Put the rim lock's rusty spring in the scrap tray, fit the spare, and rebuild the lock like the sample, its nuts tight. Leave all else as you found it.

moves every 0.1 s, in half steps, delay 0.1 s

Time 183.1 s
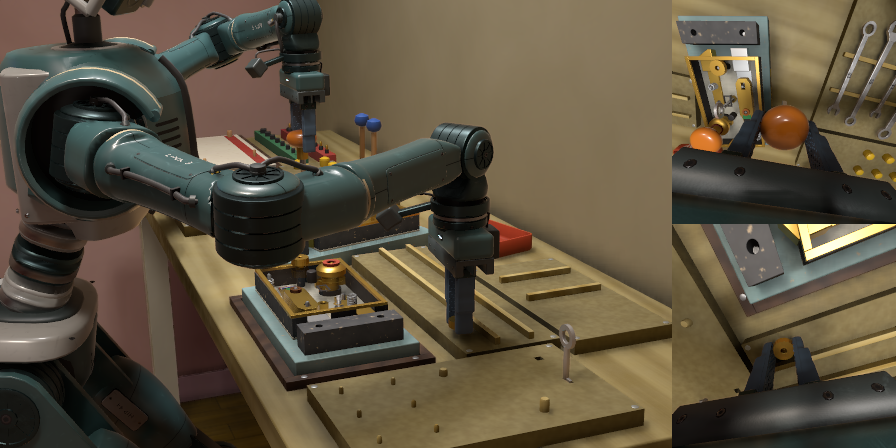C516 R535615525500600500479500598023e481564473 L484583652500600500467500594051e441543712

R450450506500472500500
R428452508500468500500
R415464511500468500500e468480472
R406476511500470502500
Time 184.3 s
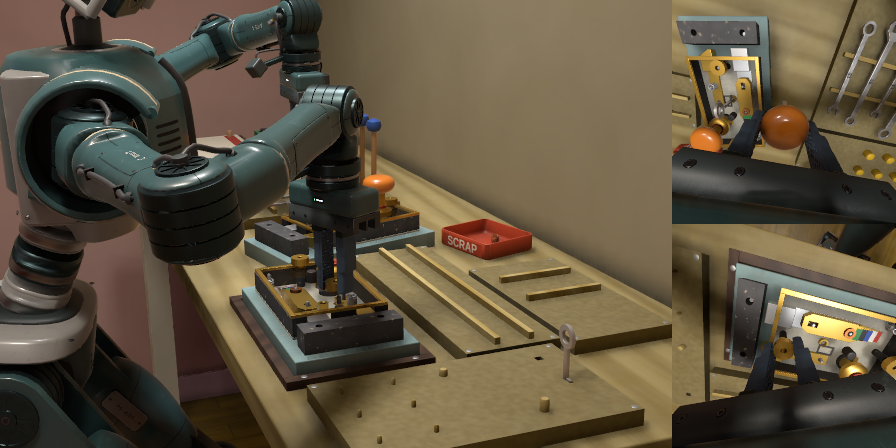C516 R498604529500600500429500571023e466559461 L484583652500600500467500594051e441544712

hold
hold
R502500502500494500500
R502500502500488500500
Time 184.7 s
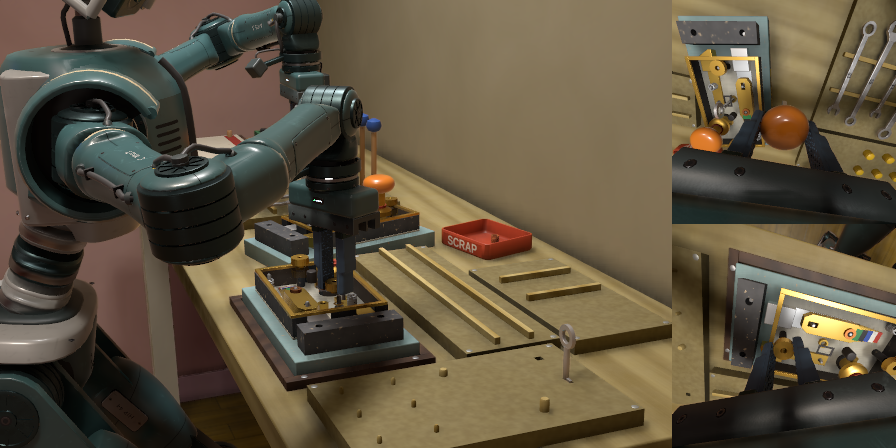C516 R498604529500600500429500571023e466559461 L484583652500600500467500594051e441544712

R502500502500488500500
R502500500500488500500
R502502500500486498500
R502502500500486498500
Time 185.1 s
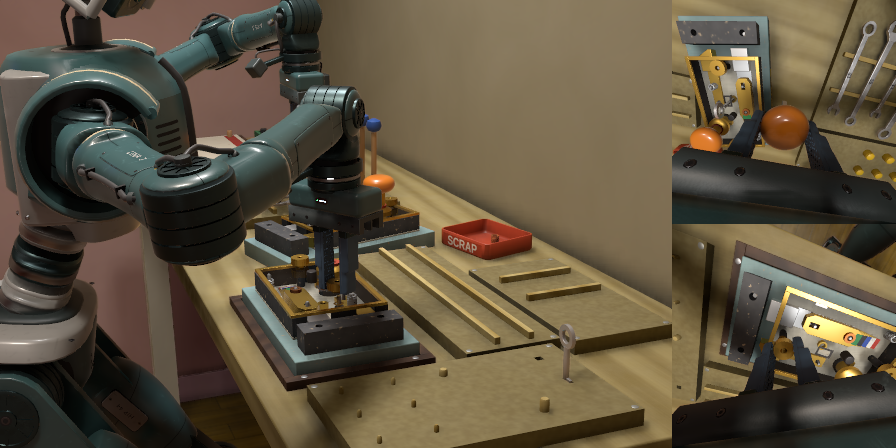C516 R498604529500600500422500563023e467559462 L484583652500600500467500594051e441544712

R502500502500488500500
R502500502500490500500
R500504500500492500500
R500508500
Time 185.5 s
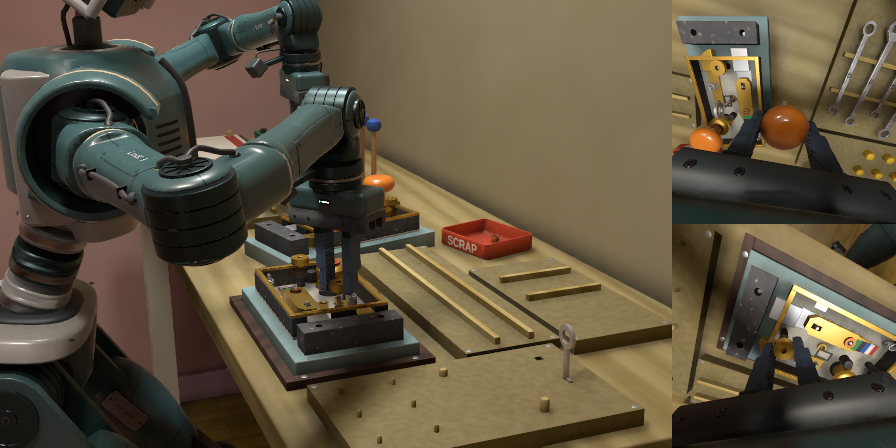C516 R499604530501600500417501556023e467559462 L484583652500600500467500594051e441544712

R500508500
R500508500
R500508500
R500506500
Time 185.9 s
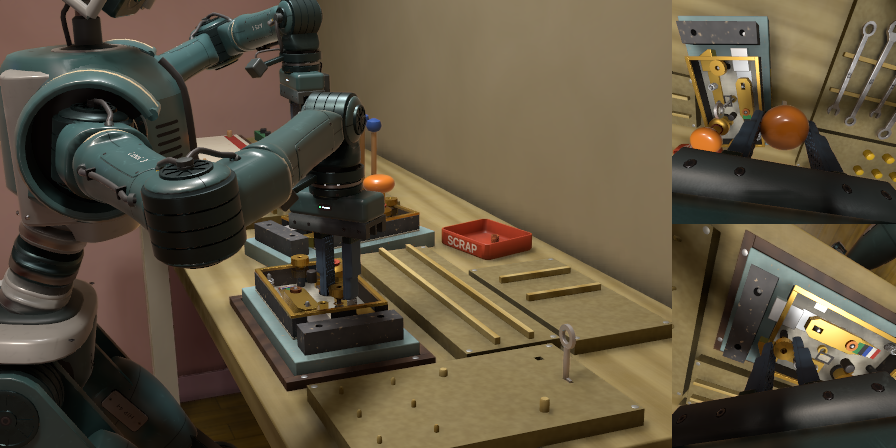C516 R499606530501600500417500555023e467560462 L484583652500600500467500594051e441544712

R500504500
hold
hold
R500500500500546500500
R500500500500594500500
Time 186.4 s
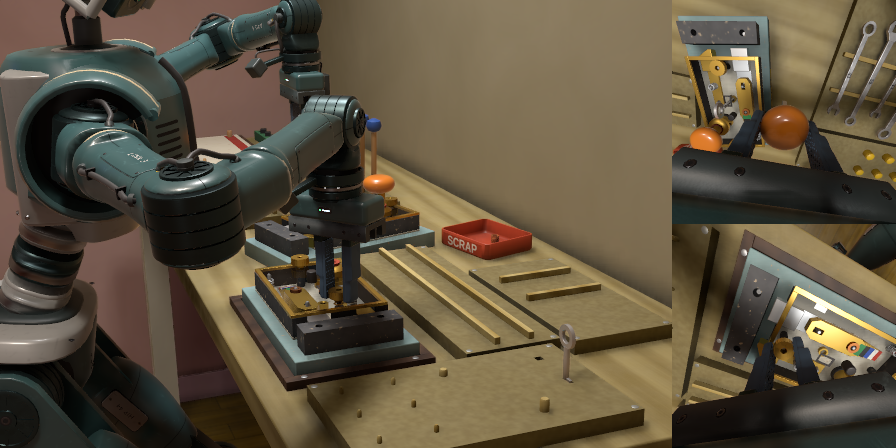C516 R499607530500600500417500555023e467560462 L484583652500600500467500594051e441544712

R500500500500610500500e500496500
R500500500500610500500
R500500500500610500500
R500500502498610500500
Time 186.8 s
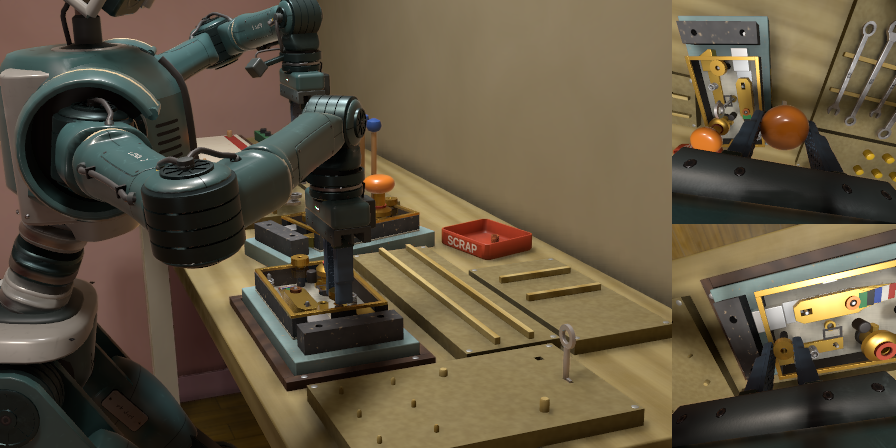C516 R499607529500600500478500598023e467560462 L484583652500600500467500594051e441543712

R500500502498610500500
R500500502500610500500e502492502
R498500502500610500500
R500500502498610500500
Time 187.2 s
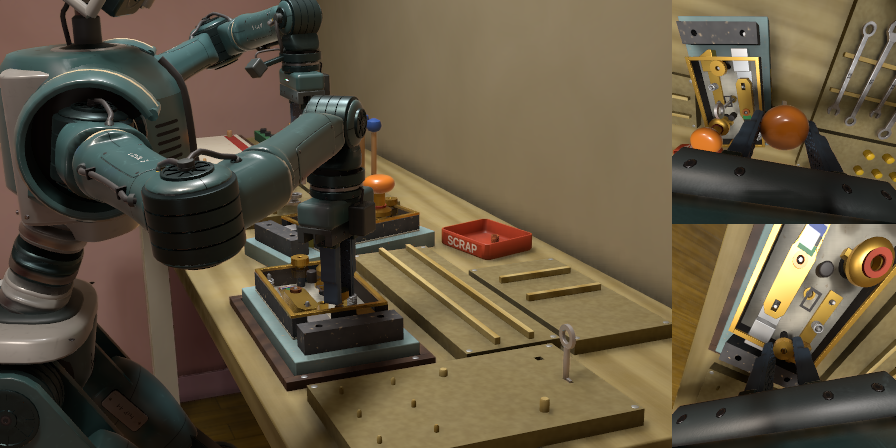C516 R499607529500600500557500582023e467559462 L483583652500600500467500594051e441544712

R500500502498610500500
R500500502498610500500
R501500504500610500500
R501500504500610500500
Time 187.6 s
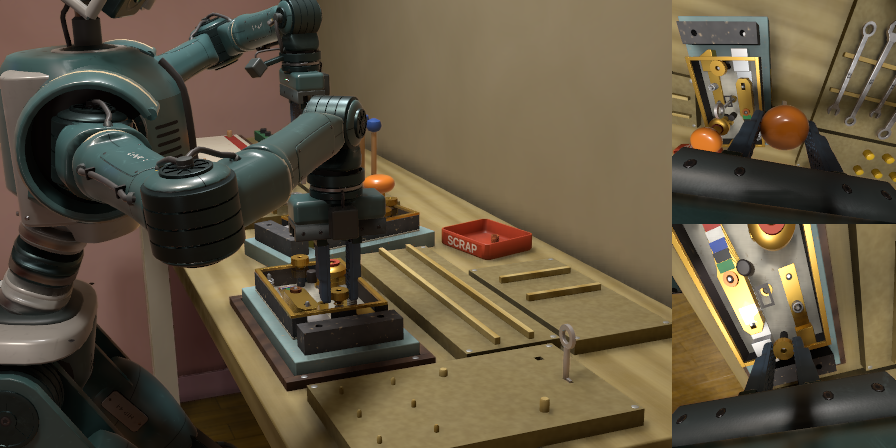C516 R499607529500600500599500513023e467559462 L483583652500600500467500594051e441544712

R501500504500610500500
R501500504500610500500e502494502
R501500504500610500500
R503500504500610500500
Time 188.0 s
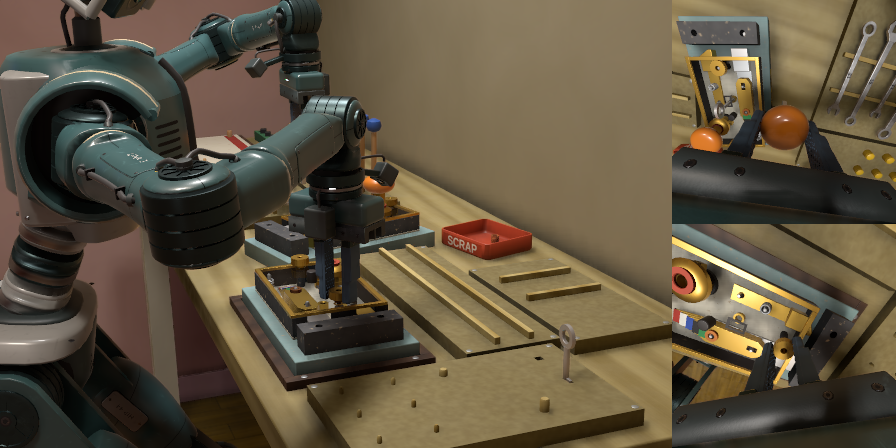C516 R499607529500600500576500435023e467559462 L483583652500600500467500594051e441544712

R503500504500610500500
R503500504500610500500
R502500502500610500500
R502500502500610500500
